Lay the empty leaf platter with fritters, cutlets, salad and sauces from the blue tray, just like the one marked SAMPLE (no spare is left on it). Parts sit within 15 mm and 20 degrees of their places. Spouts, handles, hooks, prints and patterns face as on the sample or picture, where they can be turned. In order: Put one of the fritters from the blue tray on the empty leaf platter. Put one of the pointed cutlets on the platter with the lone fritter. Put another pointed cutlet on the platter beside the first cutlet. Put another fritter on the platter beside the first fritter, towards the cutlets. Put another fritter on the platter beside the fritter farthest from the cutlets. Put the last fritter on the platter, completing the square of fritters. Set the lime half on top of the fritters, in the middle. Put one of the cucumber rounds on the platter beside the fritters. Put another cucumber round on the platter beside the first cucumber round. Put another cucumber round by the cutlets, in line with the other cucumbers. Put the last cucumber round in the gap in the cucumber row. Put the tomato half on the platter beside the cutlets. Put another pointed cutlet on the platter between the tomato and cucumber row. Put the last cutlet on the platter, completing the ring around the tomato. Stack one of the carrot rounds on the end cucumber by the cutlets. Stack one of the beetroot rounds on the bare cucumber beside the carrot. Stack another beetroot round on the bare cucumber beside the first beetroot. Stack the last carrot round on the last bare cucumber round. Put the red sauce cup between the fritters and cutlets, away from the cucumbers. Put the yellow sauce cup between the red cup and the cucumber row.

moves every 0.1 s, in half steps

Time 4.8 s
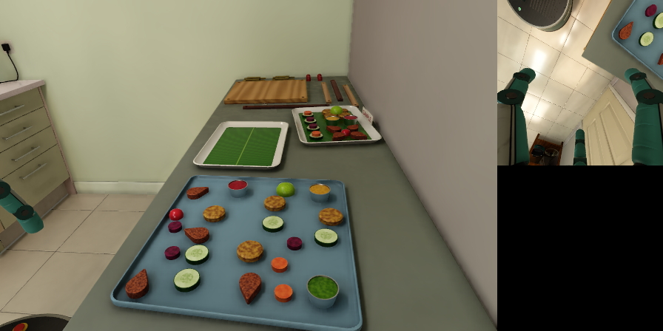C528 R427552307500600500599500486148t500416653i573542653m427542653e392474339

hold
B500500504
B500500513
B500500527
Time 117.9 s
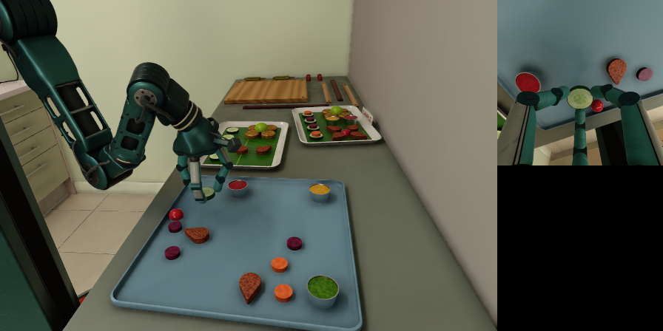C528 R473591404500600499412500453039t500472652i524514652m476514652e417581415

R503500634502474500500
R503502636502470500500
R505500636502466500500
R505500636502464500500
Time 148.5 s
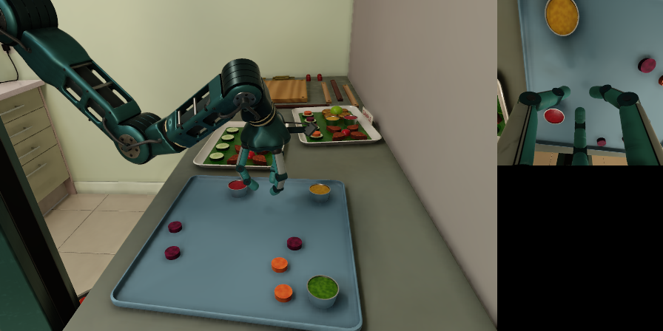C528 R507592401500600500446500416036t500473653i522513652m477513652e443564409

R505500369500534500500
R505500369498534500500
R505498369498534498500
R507500371498534498500
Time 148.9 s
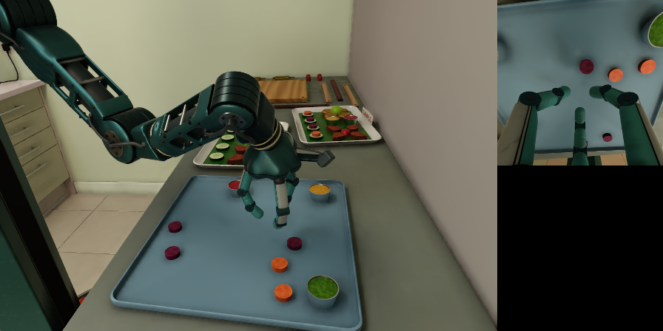C528 R508592374500600501427500432036t500473653i522513652m477513652e443556395

R506502373498534500500
R506504379498532500500
R505508399498526498500
R505512424498520498500
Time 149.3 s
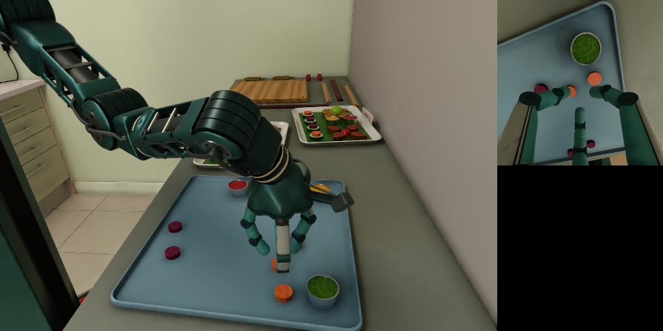C528 R509593349500600500413500450036t500473653i522513652m477513652e444543383

R503514454498512498500
R503514478498506500500
R502510494
hold
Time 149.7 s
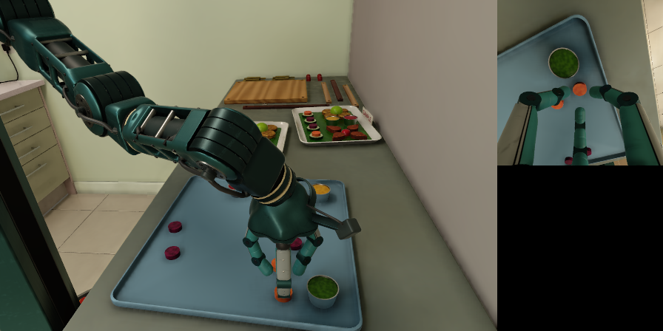C528 R509595342500600500411500455036t500473653i522513652m477513652e445536379

R500500500500500498500
hold
hold
R502514502
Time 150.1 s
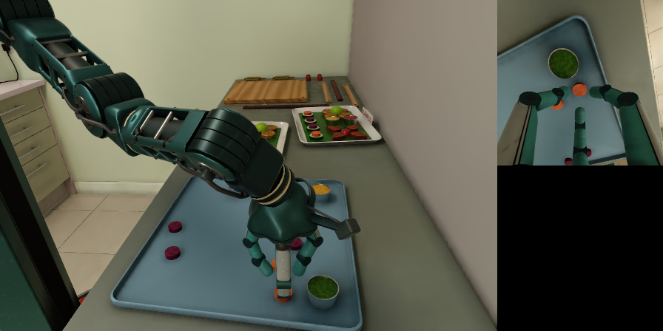C528 R509595342500600500410500455036t500473653i522513652m477513652e444537379

R502528502
R502534502
R500528500
R500520500
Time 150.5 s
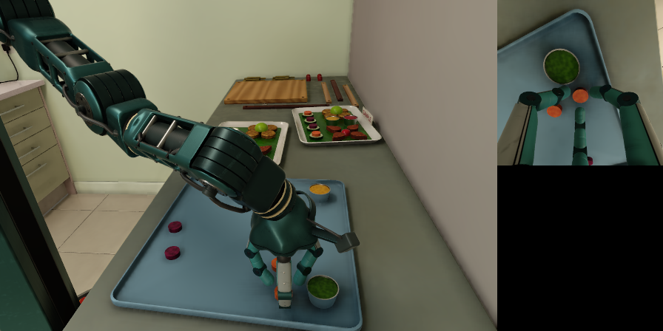C528 R509602343500600500411500455036t500473653i522513652m477513652e445536379

R500514500500500500500t500503500i498499500m502499500
Rt500506500i496498500m504498500
hold
Rt500506500i496498500m504498500
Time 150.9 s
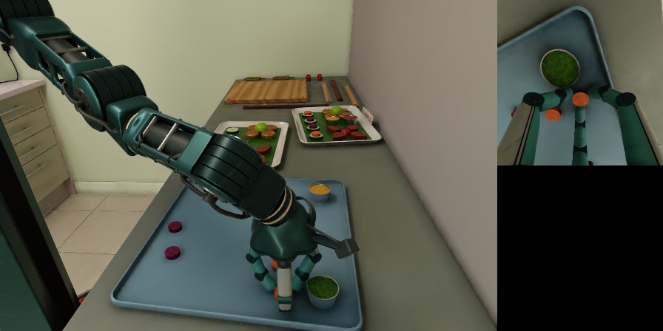C528 R510603343500600500411500455028t500478653i520511652m480512652e446534379

Rt500506500i496498500m504498500
Rt500503500i496498500m504498500
R498502500t500503498i496498498m504498498
Rt500506497i493496496m507496496
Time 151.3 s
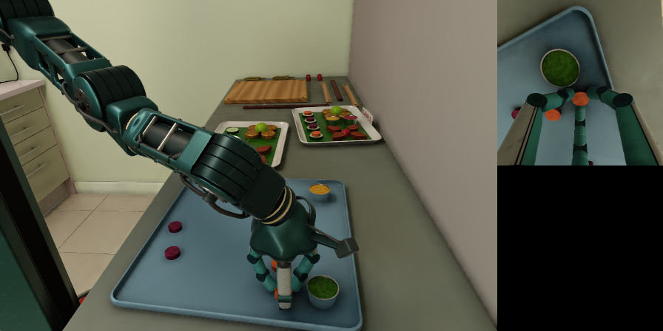C528 R509603343500600500411500455024t500481653i518510653m482511653e445534379

R500500500t500506497
R500492500
R500480500
R498458506
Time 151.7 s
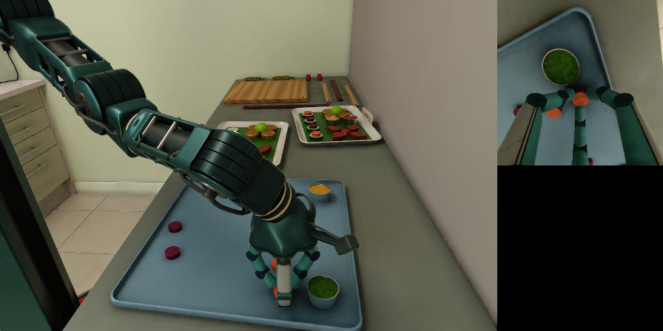C528 R509601343500600500411500455023t500481653i518510652m482511652e445535379

R495442516500498500500
R489454545500496500500
R481474569500496500500
R474488588500494502500
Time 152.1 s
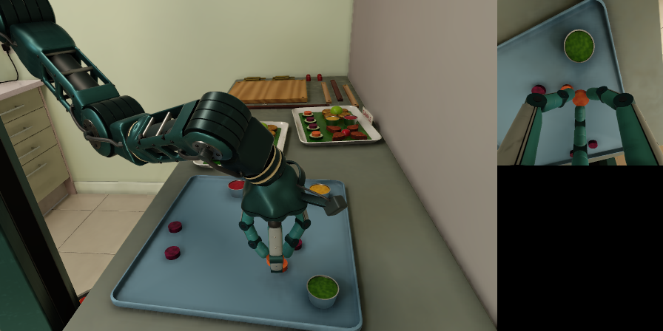C528 R506592353501600500412500453023t500481653i518510652m482511652e442548385

R471492604500492502500
R466496621502492500500
R463500629502492500500
R463500631500490502500
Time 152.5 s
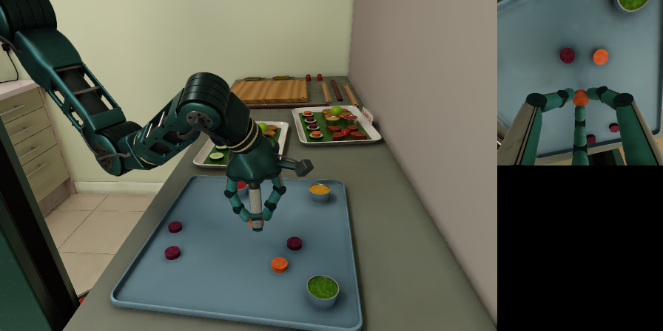C528 R499592377501600500415500448023t500481653i518510652m482511652e436564398

R463500631500490502500
R463500631502490502500
R463502631502490502500
R465500631502490500500
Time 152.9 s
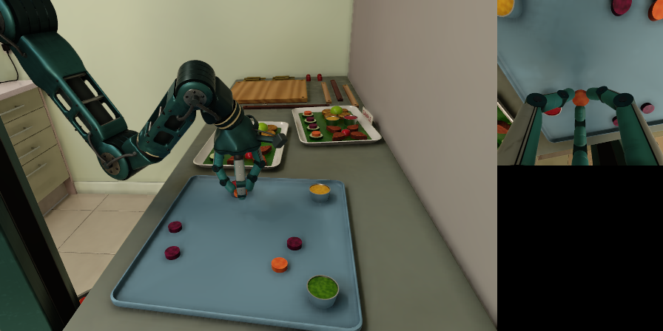C528 R491592404500600499418500442023t500481653i518510652m482511652e430574413

R465500631502492500500
R463500631502492502500
R463500631502490502500
R465500629502490500500
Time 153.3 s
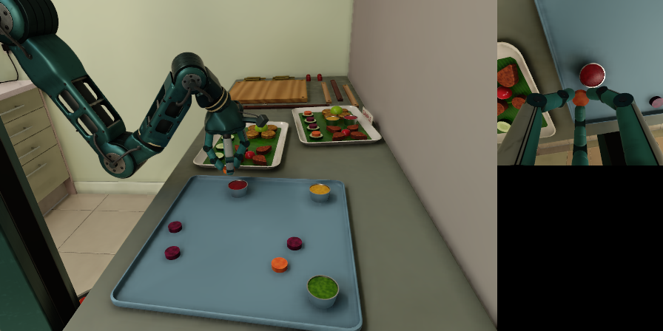C528 R483592431500600500422500437023t500481653i518510652m482511652e424580425

R465500629500490500500
R462502627500492500500
R464502625502492500500
R466506617502492502500
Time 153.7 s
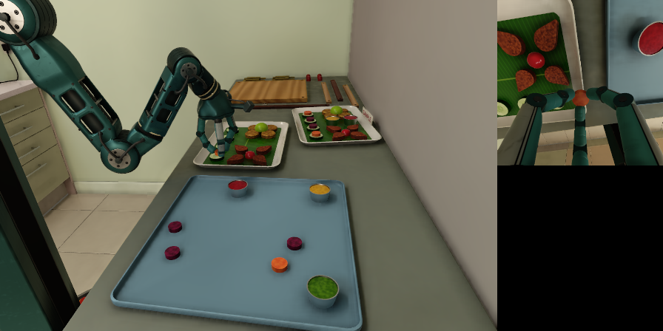C528 R476592457501600500426500432023t500481653i518510652m482511652e419583437

R472510598502492502500
R479514572502494500500
R487514543
R493512522
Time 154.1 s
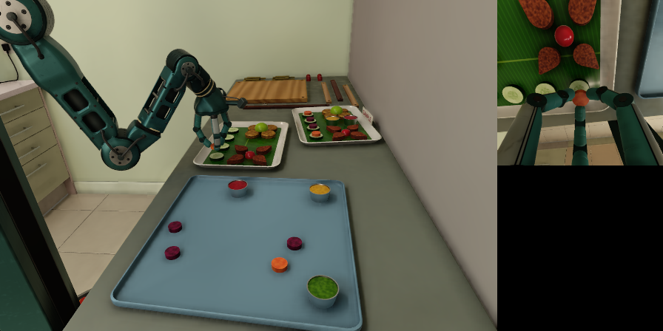C528 R472595470500600500429500430023t500481653i518510652m482511652e415583442

R498508506500500500500
hold
hold
R500502500
R500510500
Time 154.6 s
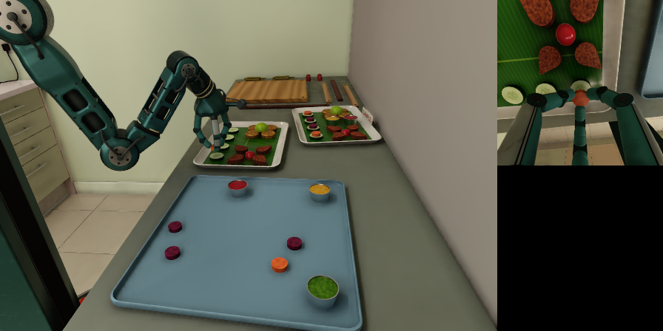C528 R472595470500600500429500430023t500481653i518510652m482511652e414584442

R500520500
R500522500
R500518500
R500514500
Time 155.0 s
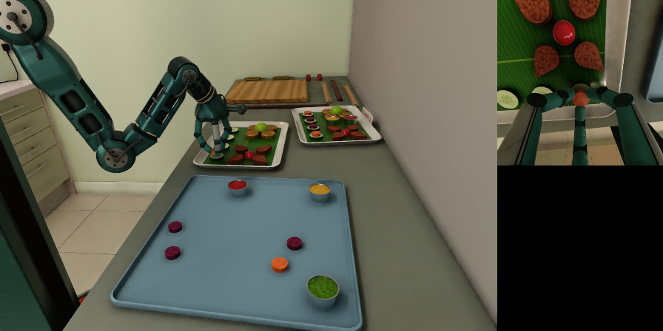C528 R472599471500600500429500430023t500481653i518510652m482511652e412585442

R500510500t500504498i495498498m505497498
R500506500t500501499i498499499m502499499
Rt500499500i501500500m499500500
Rt500499500i501501500m499501500
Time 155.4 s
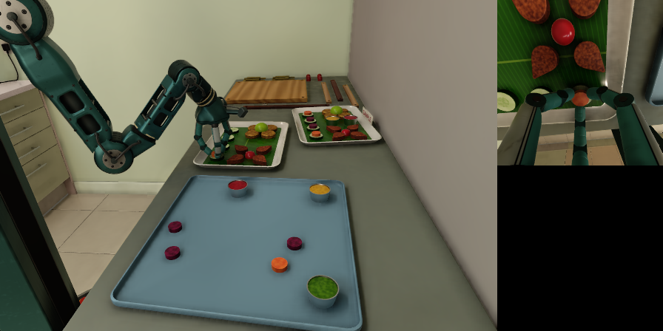C528 R472601471500600500429500430026t500480653i519511652m481511652e411585441

Rt500498500i502501500m498501500
Rt500498500i502501500m498501500
Rt500497500i503502500m497502500
Rt500496500i502501500m499501500
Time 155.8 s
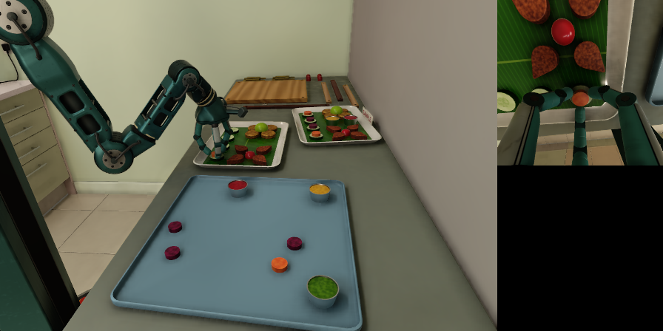C528 R472601471500600500429500430032t500477653i521512652m478513652e411585441

hold
hold
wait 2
R500492500
R500482498
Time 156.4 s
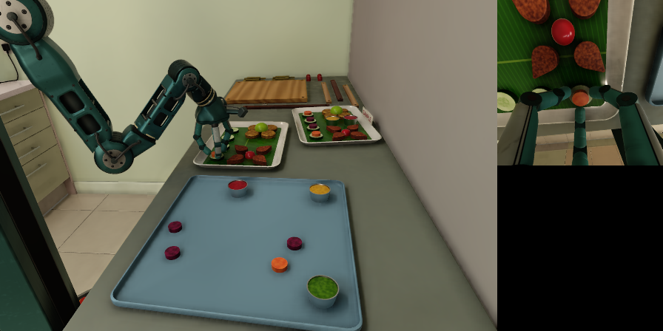C528 R472600471500600500429500430034t500475653i522513652m478513652e411585441

R497466486500504500500
R494458468500510500500t500498500i502501500m498501500
R488464435500520502500
R484476407500528502500
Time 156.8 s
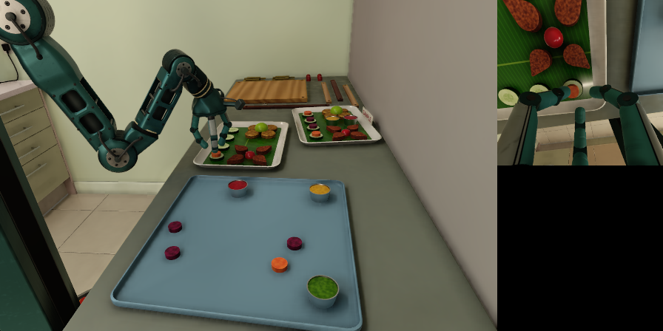C528 R471593464500600500424500435037t500473653i523513652m477513652e414584440

R480488387500534500500
R478496383500536500500
R478500383498536500500
R478502383498536502500
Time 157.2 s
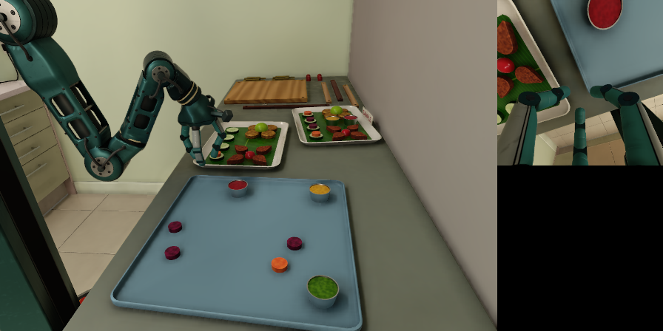C528 R466592440500600501410501456038t500473653i524514652m476514652e409586432

R480502381498534502500
R480502381498536500500
R478500381498536500500
R478500383498536500500
